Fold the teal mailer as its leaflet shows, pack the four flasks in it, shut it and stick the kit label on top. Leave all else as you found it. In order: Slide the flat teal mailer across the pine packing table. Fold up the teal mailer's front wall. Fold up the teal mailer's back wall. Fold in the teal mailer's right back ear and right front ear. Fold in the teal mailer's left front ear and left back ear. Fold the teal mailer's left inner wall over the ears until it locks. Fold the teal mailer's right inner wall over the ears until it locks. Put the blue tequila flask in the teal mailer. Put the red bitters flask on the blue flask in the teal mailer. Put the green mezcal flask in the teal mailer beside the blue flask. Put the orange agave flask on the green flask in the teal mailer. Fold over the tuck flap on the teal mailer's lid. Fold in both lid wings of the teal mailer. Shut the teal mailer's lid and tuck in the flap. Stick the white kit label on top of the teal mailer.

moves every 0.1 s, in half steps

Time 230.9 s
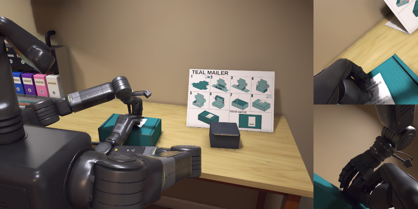C523 R471623482537541583516409538000t515540624i521553626m504554626r487550621l473550609e521614401 L476627501502600505472505404012t515466624i521439625m504439625r488439622l472437609e395593446

R505490507475500512500t500490500i500510500m501509500r499512501l499514501e510480504
R505492507471500514500t500485500i500511500m500511500r500516500l499513500 Lt501505501
R502496504469500513500t499485500m500508500r500512501l500509500
R501494501469500513500t499488500l500507499
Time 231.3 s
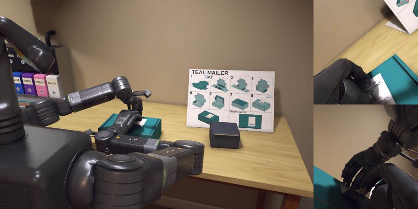C523 R471623483532560573524420555021t515528624i521563626m504565626r487564621l472563609e523611402 L476627501501600505472505404012t515466624i521439625m504439625r488439622l472437609e395593446

R498494496469500513500t500492500
R497492492469500513500e503482506 Lt501505501
R492490485479500511500t499499500l500501500
R491488478t499500500 Lt501502501
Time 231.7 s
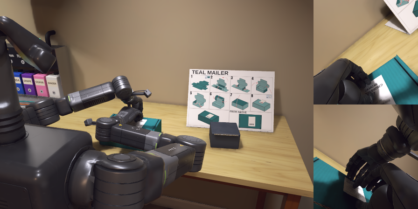C523 R471623482526576560531435569028t516522624i521565626m504565626r487566622l472567609e523608403 L476626501502600505472505404018t515472625i521439625m504439625r488439622l472437609e395592446

R490490475t498502500
R489488474t498502500 Lt501496500
R486482462t498503500 Lt501493500
R484478455t500505500 Lt501492499
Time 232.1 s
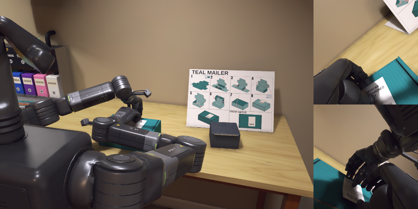C523 R470621477526576559531435570026t514524624i521565626m504565626r487566622l472567609e523609403 L476626500501600505472505404021t515475626i521439625m504439625r488439622l472437609e395592446

R489482465t501504500 Lt501491499
R495492485e502492504 Lt501490498
R499498499499500499500e503492503 Lt501489498
hold
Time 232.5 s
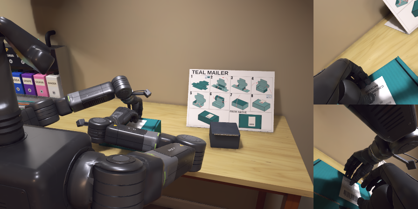C523 R468618471526576559531435570021t515528624i521565626m504565626r487566622l472567609e523608403 L476626500501600504472505404018t515472625i521439625m504439625r488439622l472437609e395593446

Lt502489498
R500500500 Lt501491498
R501498499t500498501i500502500m500501500r500502500l500502500 Lt501492498
R528492487t500498501i500503500m500502500 L497500503t501494498
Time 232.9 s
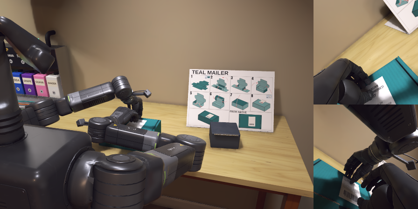C523 R468618471526576559530436570022t515528624i521565626m504565626r487566622l472568609e523608403 L476627500502600505472505404011t515464624i521439625m504439625r488439622l472437609e395593446

R564484475t500499500i500502500m500501500 L497488500t501497498i500499500r500499500l500499500
R588478466t500497500i500504500m500504500r500504500l500504500e580482443 L492480476t500506499i500494500m500494500r500494500l500494500
R590476461t500500499i500500499m500500499r501500500l500500501e582476434 L486478444503504500500t499506501i500499500m500499500r500499500l500499500
R587474461t500495500i500505500m500505500r500505500l500505500e577476427 L485492440t499512502i500495500m500494500r500495500l500495500
